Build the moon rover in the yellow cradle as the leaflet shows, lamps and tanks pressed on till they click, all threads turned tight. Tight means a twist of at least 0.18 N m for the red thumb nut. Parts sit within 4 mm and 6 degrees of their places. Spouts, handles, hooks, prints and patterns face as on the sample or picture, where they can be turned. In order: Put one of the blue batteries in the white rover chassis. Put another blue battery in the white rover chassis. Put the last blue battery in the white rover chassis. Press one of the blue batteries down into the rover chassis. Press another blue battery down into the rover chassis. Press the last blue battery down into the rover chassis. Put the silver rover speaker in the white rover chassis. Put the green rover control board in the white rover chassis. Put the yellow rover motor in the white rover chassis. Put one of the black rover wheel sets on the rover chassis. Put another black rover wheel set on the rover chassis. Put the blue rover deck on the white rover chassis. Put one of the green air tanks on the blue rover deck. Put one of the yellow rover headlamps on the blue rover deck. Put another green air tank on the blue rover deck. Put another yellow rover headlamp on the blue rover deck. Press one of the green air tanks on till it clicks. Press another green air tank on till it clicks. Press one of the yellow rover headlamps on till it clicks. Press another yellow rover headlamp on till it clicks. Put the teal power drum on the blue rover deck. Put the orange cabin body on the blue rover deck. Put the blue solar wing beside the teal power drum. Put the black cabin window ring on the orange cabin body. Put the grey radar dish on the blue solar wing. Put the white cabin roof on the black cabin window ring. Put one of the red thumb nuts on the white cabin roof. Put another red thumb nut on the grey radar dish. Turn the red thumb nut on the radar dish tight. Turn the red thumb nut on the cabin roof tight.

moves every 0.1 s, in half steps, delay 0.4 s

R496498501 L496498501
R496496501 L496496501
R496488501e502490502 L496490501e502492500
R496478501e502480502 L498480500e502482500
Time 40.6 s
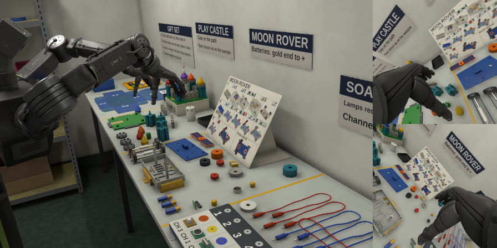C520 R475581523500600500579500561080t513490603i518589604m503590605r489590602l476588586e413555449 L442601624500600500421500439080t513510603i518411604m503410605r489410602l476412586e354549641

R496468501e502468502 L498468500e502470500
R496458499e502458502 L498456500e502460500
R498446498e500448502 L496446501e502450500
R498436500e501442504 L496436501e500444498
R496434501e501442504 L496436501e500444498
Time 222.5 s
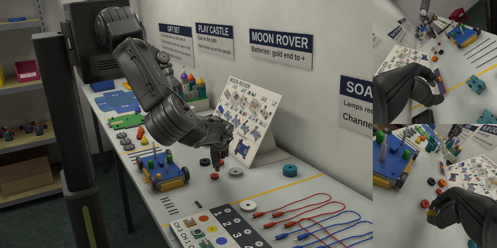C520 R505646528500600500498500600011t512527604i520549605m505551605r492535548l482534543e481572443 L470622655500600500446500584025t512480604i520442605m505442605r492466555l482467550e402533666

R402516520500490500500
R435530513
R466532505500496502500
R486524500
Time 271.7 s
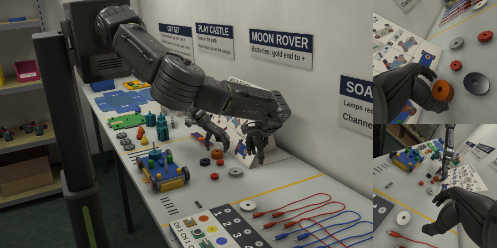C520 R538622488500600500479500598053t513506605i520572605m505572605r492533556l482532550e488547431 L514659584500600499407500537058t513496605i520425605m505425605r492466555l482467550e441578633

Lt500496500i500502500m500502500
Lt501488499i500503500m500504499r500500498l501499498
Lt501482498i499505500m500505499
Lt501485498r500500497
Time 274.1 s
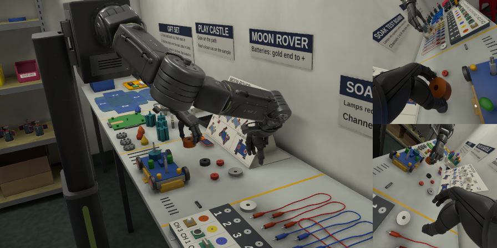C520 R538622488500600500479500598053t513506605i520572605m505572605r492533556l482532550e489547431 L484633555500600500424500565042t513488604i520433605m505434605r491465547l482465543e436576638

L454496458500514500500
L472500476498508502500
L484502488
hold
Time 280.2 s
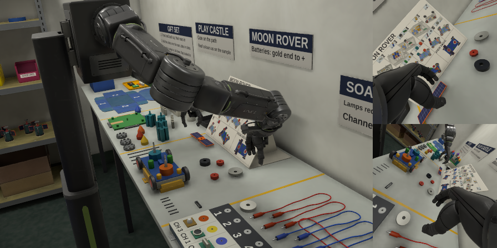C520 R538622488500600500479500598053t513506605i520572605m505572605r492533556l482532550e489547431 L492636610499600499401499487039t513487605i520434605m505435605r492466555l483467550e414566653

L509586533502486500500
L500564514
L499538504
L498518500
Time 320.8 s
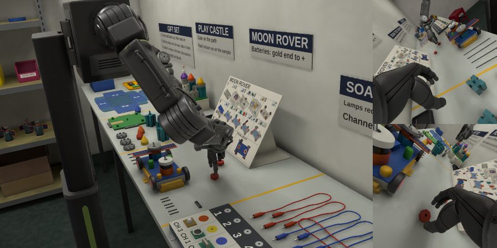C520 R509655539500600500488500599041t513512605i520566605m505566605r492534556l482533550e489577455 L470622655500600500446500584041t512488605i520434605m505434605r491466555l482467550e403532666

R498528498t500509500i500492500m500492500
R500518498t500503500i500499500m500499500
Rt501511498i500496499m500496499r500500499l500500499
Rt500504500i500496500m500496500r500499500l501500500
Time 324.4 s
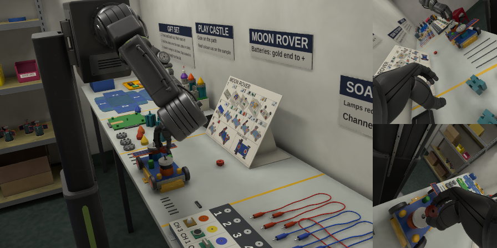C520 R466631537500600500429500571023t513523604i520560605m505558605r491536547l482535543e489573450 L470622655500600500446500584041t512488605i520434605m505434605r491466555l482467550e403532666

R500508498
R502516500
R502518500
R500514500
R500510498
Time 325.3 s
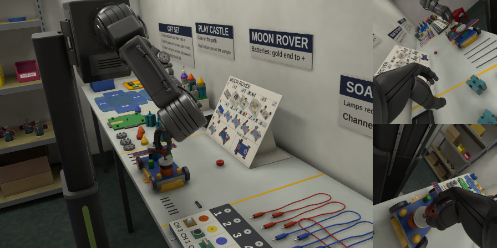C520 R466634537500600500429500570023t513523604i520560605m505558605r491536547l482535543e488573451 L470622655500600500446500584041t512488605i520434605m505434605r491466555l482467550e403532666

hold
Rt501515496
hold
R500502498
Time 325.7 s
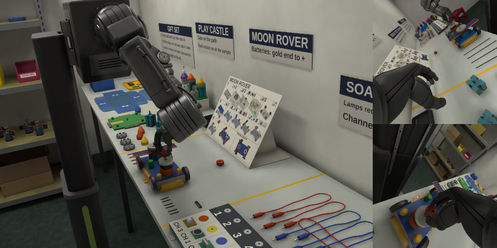C520 R466635537500600500429500570023t513523604i520560605m505558605r491536547l482535543e488574451 L470622655500600500446500584041t512488605i520434605m505434605r491466555l482467550e403532666

R500508498
R500512498
R498512498
R498510498500514500500
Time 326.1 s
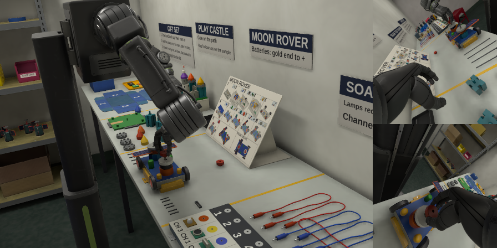C520 R466635537500600500429500570023t513523604i520560605m505558605r491536547l482535543e488574451 L470622655500600500446500584041t512488605i520434605m505434605r491466555l482467550e403532666

R497506496500538500500
R497502496500566500500t502516495i498491498
R497500496502592500500t503519494i498490498m500493498
R497500496502608500500t503521493i498489498m500492498
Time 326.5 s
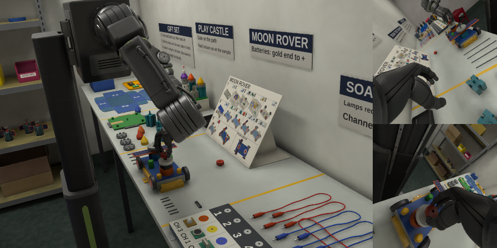C520 R466637537500600500429500571023t513523604i520560605m505558605r491536547l482535543e488574451 L470622655500600500446500584041t512488605i520434605m505434605r491466555l482467550e403532666

R497500496502616500500t503522492m500492497e355522457
R496500499502620498500
R496500499502622498500
R497500496500624498500
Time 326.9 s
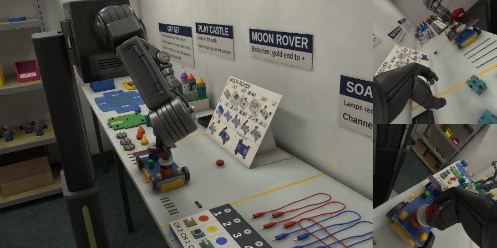C520 R466637537500600499461500592023t513523604i520559605m505558604r491536547l482535543e477575444 L470622655500600500446500584041t512488605i520434605m505434605r491466555l482467550e403532666

R497500496500624498500
R497500494498616498500
R497500494498602498500t507523492m500493498
R497500494498578498500t504512497i499495499m500496499
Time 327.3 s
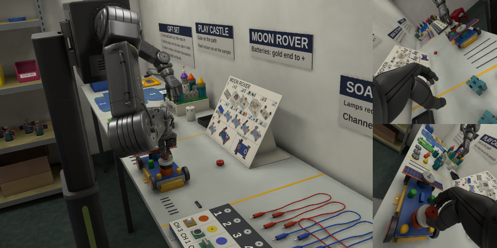C520 R466637537499600501526499596023t511522604i520558605m505557604r491536547l482535543e446579442 L470622654500600500446500584041t512488605i520434605m505434605r491466555l482467550e403533666

R497500496498546498500t500499500i500499500m500499500
Rt499498500i500500499m500500499
Rt499498500i500501500m500501500
Rt500498500i500502500m500502500 L499498496
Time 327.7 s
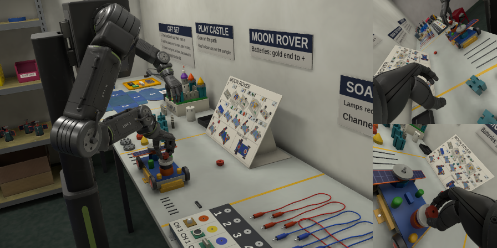C520 R465637537500600501578500562023t511523604i520558605m505558605r491536547l482535543e415578456 L470622655500600500446500584041t512488605i520434605m505434605r491466555l482467550e403533666

R499500496t500497500i500503500m500503500
Rt500497500i500503500m500503500
Rt501496500m500501500r500500501l500500501
Ri499500500m500501500r500500503l500499503
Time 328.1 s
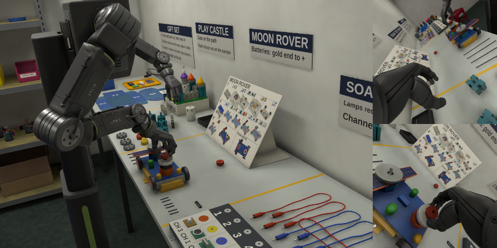C520 R465637537500600500586500551027t510520604i520560605m505559605r491536547l482535543e410577459 L470622655500600500446500584041t512488605i520434605m505434605r491466555l482467550e403533666

Rt502498500r500499503l500498505
Rr500498505l500499503
Rr500500503
Ri501501500r500501503l501500501
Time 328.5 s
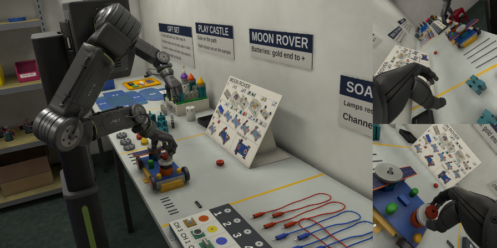C520 R465637536500600500586500551033t511516604i520563605m505562605r491536548l482535543e410577459 L470622655500600500446500584041t512488605i520434605m505434605r491466555l482467550e403533666

Rr500500502
Rr500500502l500500501
Rl500500501
Rr500500501l500499502 L501500494
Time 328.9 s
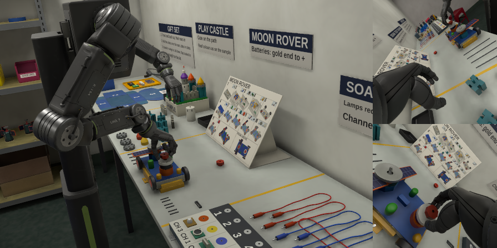C520 R465637536500600500586500551035t512515604i519563605m505563605r491535552l481533547e410577459 L470622655500600500446500584041t512488605i520434605m505434605r491466555l482467550e403533666

Rr500499501 L511506478500494500500e508496501
Rl500500501 L522512455500486500500
L538522426500476500500
L551532400500468500500
L559538387500462500500e561514500
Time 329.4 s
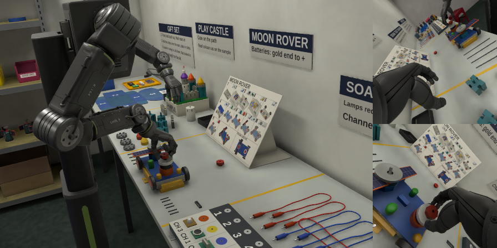C520 R465637536500600500586500551035t512515604i520563605m505563605r492535555l482532549e410577459 L470622654500600500446500584041t512488605i520434605m505434605r491466555l482467550e403533666

L561538383502460500500e587506498
L552530396500466498500e590500496
L542522411497474496500e574510492
L534516423495480497500
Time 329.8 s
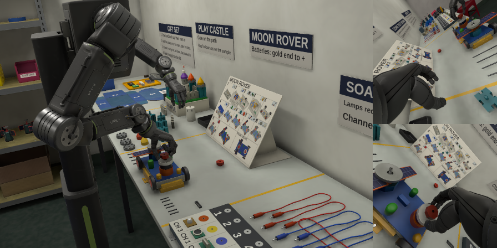C520 R465637536500600500586500551035t512515604i520563605m505563605r492534555l482533550e410577459 L477627640499600500433499574041t512488605i520434605m505434605r491466555l482467550e410535666

L532518427498480498500
L541524416500472498500
L551532402502464498500
L560536391502458498500
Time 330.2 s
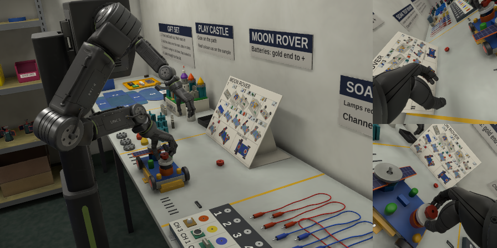C520 R465637536500600500586500551035t512515604i520563605m505563605r492534555l482533550e410577460 L485632624499600500421499562041t512488605i520434605m505434605r491466555l482467550e422536665

L565538386502456498500
L567538382502456498500e543616417
L564538380502458498500e550610406
L564540378502458498500e554602394
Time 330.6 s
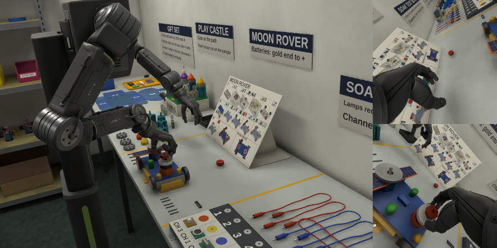C520 R465637536500600500586500551035t512515604i520563605m505563605r492534555l482533550e410577460 L492637609499600500412499548041t512488605i520434605m505434605r491466555l482467550e423554659

L562540378500458498500e554594382
L562542380500458498500e555584371
L559542385502460500500e552570368
L546542407502468500500
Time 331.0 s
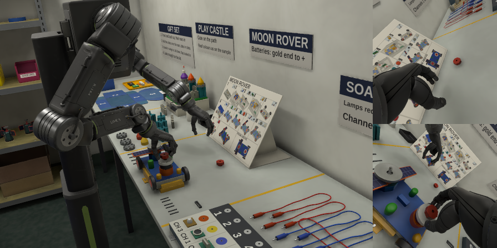C520 R465637536500600500586500551035t512515604i520563605m505563605r492534555l482533550e410577460 L503644589499600500403500526041t512488605i520434605m505434605r491466555l482467550e431572644

L531536433502478500500
L517526461502486500500
L507514481
hold
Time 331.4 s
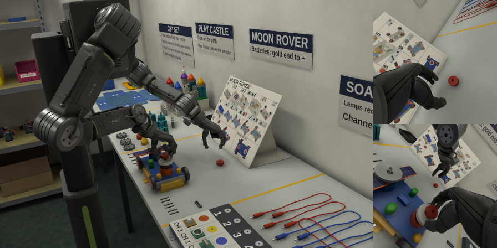C520 R465637536500600500586500551035t512515604i520563605m505563605r492534555l482533550e410577459 L513651570500600499400500504041t512488605i520434605m505434605r491466555l482467550e439585624

L500502498
hold
hold
hold
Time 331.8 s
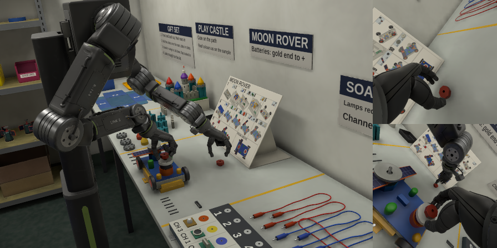C520 R465637536500600500586500551035t512515604i520563605m505563605r492534555l482533550e410577459 L515654565500600500400500498041t512488605i520434605m505434605r491466555l482467550e441587616

hold
L498500502
hold
L498500502
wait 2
L500516502
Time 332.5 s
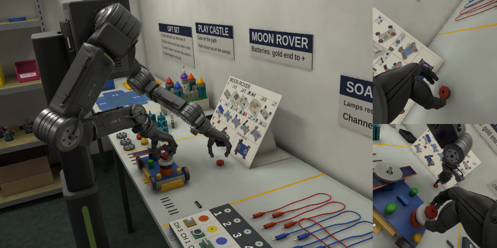C520 R465637536500600500586500551035t512515604i520563605m505563605r492534555l482533550e410577459 L515655565500600500400500498041t512488605i520434605m505434605r491466555l482467550e441587616

L500530502
L500540502
L498538500t500497500i500503500m500503500
L498530500t500491500i500509500m500509500
L498518500t500497500i500501500m500501500
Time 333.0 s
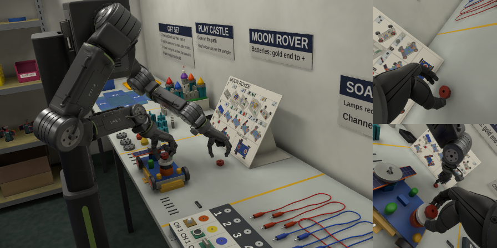C520 R465637536500600500586500551035t512515604i520563605m505563605r492534555l482533550e410577459 L516656565500600500400500498041t512488605i520434605m505434605r491466555l482467550e441587615

Lt501490498i499505499m500505499r500500499l500500499
L500502500t500497500i500505500m500504500r500501500l501500500
Lt500497500i500505500r500500501
Lt500503500i500499500m500502500r500500501
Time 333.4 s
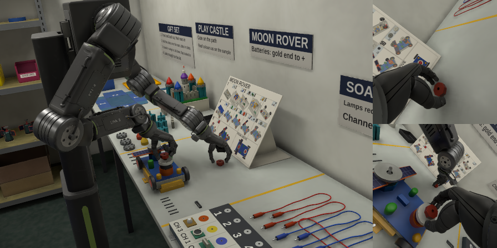C520 R465637536500600500586500551035t512515604i520563605m505563605r492534555l482533550e410577459 L516662565500600500400500498031t512483605i520439606m505439605r491466555l482467550e441589612

L498500500t501491498i499502499m500502499r500500499
Lt502482495i499507498m500506497r500500497l500500498
Lt502479494i499510498m500507497
Lt501486496i499508498m500506498r500500497
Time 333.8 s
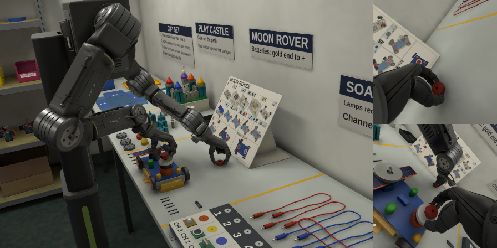C520 R465637536500600500586500551035t512515604i520563605m505563605r492534555l482533550e410577459 L516663566500600500400500498026t512481605i520441606m505442606r491466556l482467550e441589612

Lt501486496i499510498m500507498l501500498
Lt502485496r500500498
L498488500r500500498l501500498
L498466500t502484495r500500498l500500498
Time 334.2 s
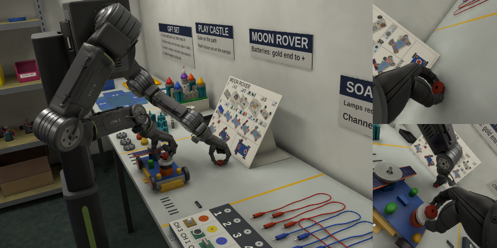C520 R465637536500600500586500551035t512515604i520563605m505563605r492534555l482533550e410577459 L516663566500600500400500498023t513478604i520441605m505442605r492466553l482467548e441589612

L498436500t502483495i499510497m500508497r500500498e503486534
L498404500i499511497r500500498l500500498
L490384499t502481494r500499498l500499499
L474376500t503479493i498512497m499509497l500499499
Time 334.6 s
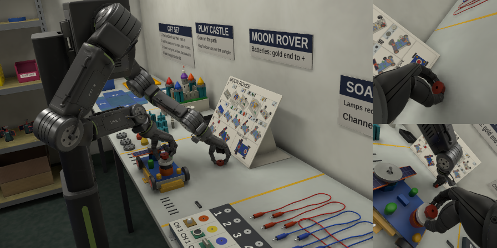C520 R465637536500600500586500551035t512515604i520563605m505563605r492534555l482533550e410577459 L516662566500600500400500498023t513478604i520441605m505443605r492467551l483467546e441588613

L448384501t503478493e479482553
L418404503500502500500r500499499l500499499e461486554
L392430505t503479493e445492552
L376458505
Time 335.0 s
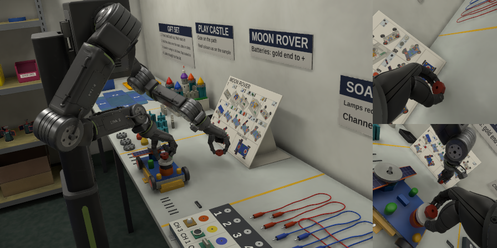C520 R465637536500600500586500551035t512515604i520563605m505563605r492534555l482533550e410577459 L515646566500600500400500498023t512478604i521442605m505443605r492466549l482467544e441585621

L367476504
L363488503
L361494503i498513496r499499499l500499500e410494533
L361496503500502502500e411490530
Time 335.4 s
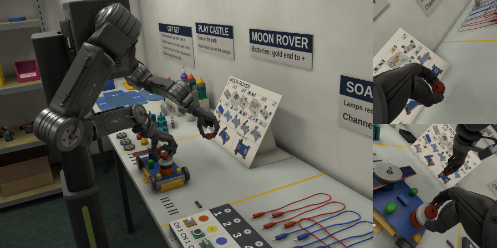C520 R465637536500600500586500551035t512515604i520563605m505563605r492534555l482533550e410577459 L502631566501600500400501498022t512477604i520441605m504443605r492465548l482466543e433584629

L363498503e398490522
L365502504e374492509
L381504502e370490498
L409510502e392490491
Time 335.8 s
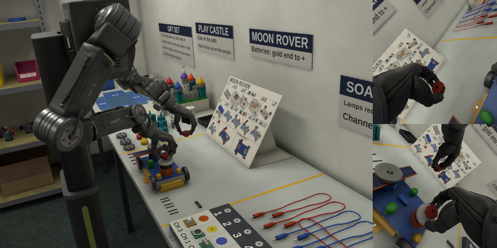C520 R465637536500600500586500551035t512515604i520563605m505563605r492534555l482533550e410577459 L479629567501600500400501499022t513477604i520441605m504443605r491465547l482465543e418583635

L441510500e422490489
L468510500e450494489
L486506500e466498490
L494504501e477500491
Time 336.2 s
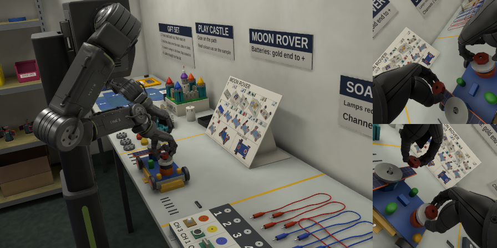C520 R465637536500600500586500551035t512515604i520563605m505563605r492534555l482533550e410577459 L458629568500600500400500499022t513477604i519441605m504444605r491464547l482465543e398582636

Le483500492
L498500498
hold
hold
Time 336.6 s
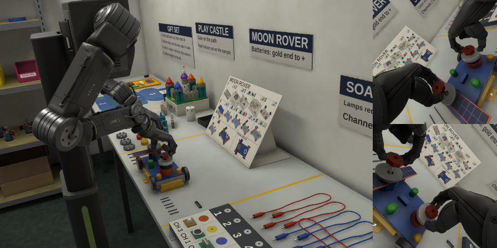C520 R465637536500600500586500551035t512515604i520563605m505563605r492534555l482533550e410577459 L452631569500600500400500499022t513477604i519441605m504444605r491464547l482465543e391581634

hold
hold
hold
L502500500
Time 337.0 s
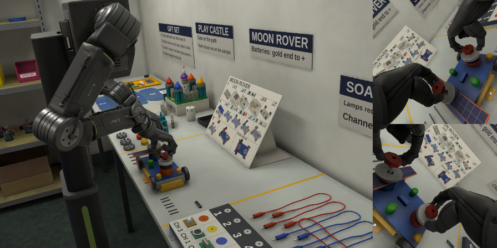C520 R465637536500600500586500551035t512515604i520563605m505563605r492534555l482533550e410577459 L452631569500600500400500499022t513477604i519441605m504444605r491464547l482465543e390581634

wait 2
L502508500
L502514502
L502518502
L502516502
L502512500
L500510500
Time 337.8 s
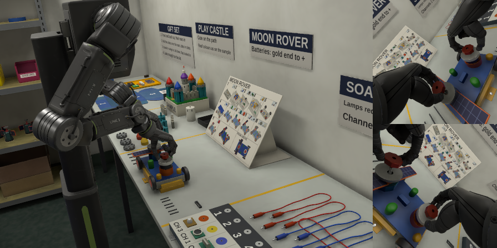C520 R465637536500600500586500551035t512515604i520563605m505563605r492534555l482533550e410577459 L452631569500600500400500499022t513477604i519441605m504444605r491464547l482465543e390581634

hold
hold
hold
hold
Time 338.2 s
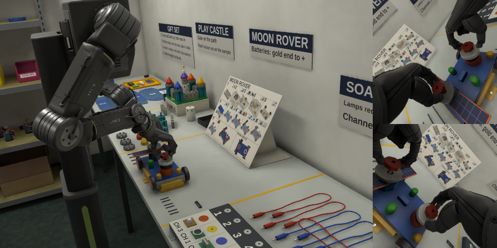C520 R465637536500600500586500551035t512515604i520563605m505563605r492534555l482533550e410577459 L452634569500600500400500499022t513477604i519441605m504444605r491464547l482465543e390581633

L502506498t502479492m501508497
L502510498
L502512498
L500512500500506500500
L500508500500530500500
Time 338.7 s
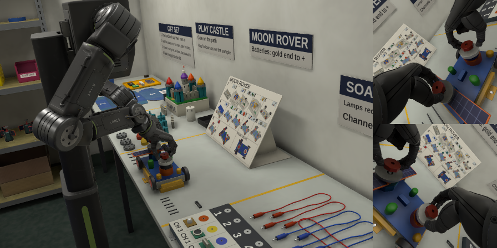C520 R465637536500600500586500551035t512515604i520563605m505563605r492534555l482533550e410577459 L452635569500600500400500499022t513477604i519441605m504444605r491464547l482465543e390581633

L502506500500560500500
L504502501500592500500e557452579
L504500501500616500500
L502500502500630500500
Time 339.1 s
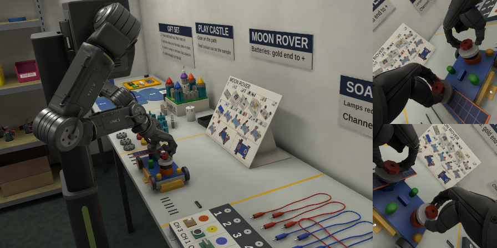C520 R465637536500600500586500551035t512515604i520563605m505563605r492534555l482533550e410577459 L452637569500600500400500501022t512477604i520442605m505443605r491464547l482465543e390581634

L504500499498636500500e636426576
L504500499498636500500
L504500497498636500500
L504500499500638502500
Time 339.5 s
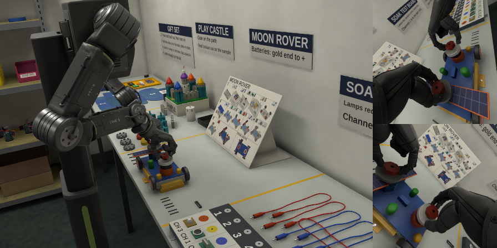C520 R465637536500600500586500551035t512515604i520563605m505563605r492534555l482533550e410577459 L453637569500600501415500552022t512478604i520442605m505443605r491464547l482465543e402573647

L505500503502638502500e720402470
L505500505504638501500e669436451
L504500501502634502500
L500500498500624502500
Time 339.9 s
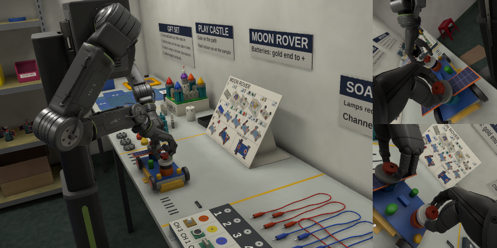C520 R465637537500600500586500551035t512515604i520563605m505563605r492534555l482533550e410577459 L453637568501600499477501597022t511479604i519443605m505444604r491464547l482465543e432560654

L500498498498606502500t502484496i499510498m500506499
L500500500498570502500t500494499i500503500m500502500
L500500500500538502500t500501500i500499500m500500499
Lm500499500
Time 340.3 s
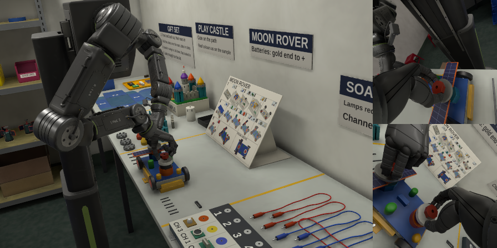C520 R465637536500600500586500551035t512515604i520563605m505563605r492534555l482533550e410577459 L454637568501600501551499586022t513477603i520441605m505443604r491464547l482465543e456551645

Lt499502500i500499500m500499500
L498500500t499503500i500499500m500498500
Lt500504500i500497500m500497500
Lm500497500
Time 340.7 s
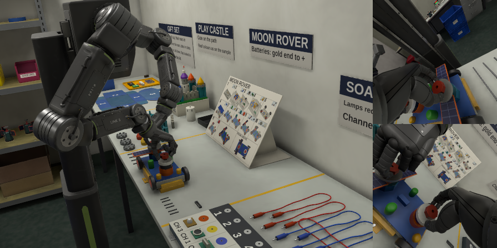C520 R465637536500600500586500551035t512515604i520563605m505563605r492534555l482533550e410577459 L454637568500600500580500560025t513478604i520439605m505442605r491464547l482465543e462551639

hold
Lt500502500i500501500r500500501l500500501
Li500502500r500500503l500502502
Lt500501501r500501503l501503503
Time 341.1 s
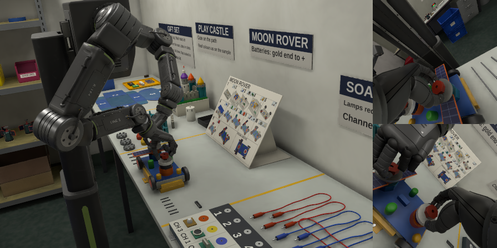C520 R465637536500600500586500551035t512515604i520563605m505563605r492534555l482533550e410577459 L454637568500600500581500559031t513482604i520437605m505439605r491464547l482465543e463551639

Lt500501501m500499500r500502505l500501503
Lr500500503l501500502
Lr500500503l500500501
Ll500500501
Lr500500502l500500501
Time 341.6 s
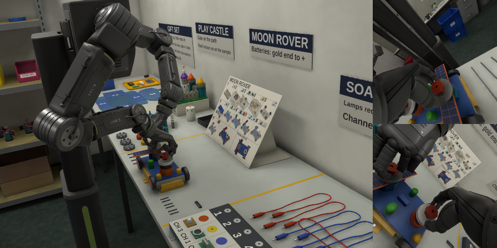C520 R465637536500600500586500551035t512515604i520563605m505563605r492534555l482533550e410577459 L454637568500600500581500559034t513484604i520437605m505438605r491465550l482467545e463551639

Ll501500501
L496500499r500500501l501500501
Lr500501501l501500501
Ll500500501
Li500499500l500500501
hold
